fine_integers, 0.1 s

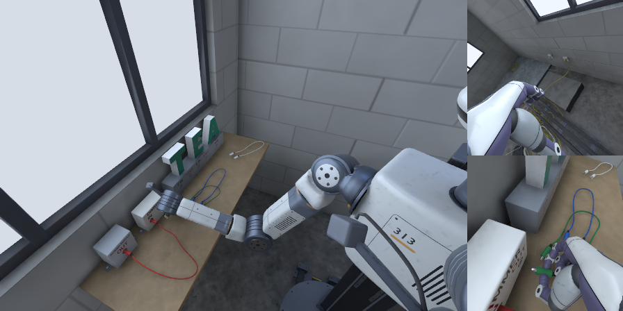R 400 -664 828, 37 -25 -90, -87 -42 -24, 2, tips 18 34 106, 20 57 108, 7 45 62, -11 43 56, -22 42 51. L 451 -14 1244, 0 0 -100, -100 0 0, 96, tips 15 12 123, 21 -106 124, 4 -106 125, -13 -107 122, -28 -104 102. Base. Camera 517 -78 1593, -47 -61 -64, -79 61 0
39951,-66392,82798,25493,-16854,7092,175,1799,3431,10617,1976,5670,10758,672,4542,6237,-1056,4270,5557,-2229,4235,5058,45099,-1370,124365,22224,-22202,8,9600,1501,1196,12309,2112,-10563,12425,396,-10616,12531,-1257,-10692,12153,-2815,-10435,10223,0,0,0

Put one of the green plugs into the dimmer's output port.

40044,-66441,82847,25453,-17070,6930,0,1881,4355,10101,2053,4858,10330,674,4519,6220,-1079,4294,5540,-2180,4210,5079,45122,-1322,124349,22217,-22197,3,9600,1501,1196,12309,2112,-10563,12425,396,-10616,12531,-1257,-10692,12153,-2816,-10435,10223,3,-3,4
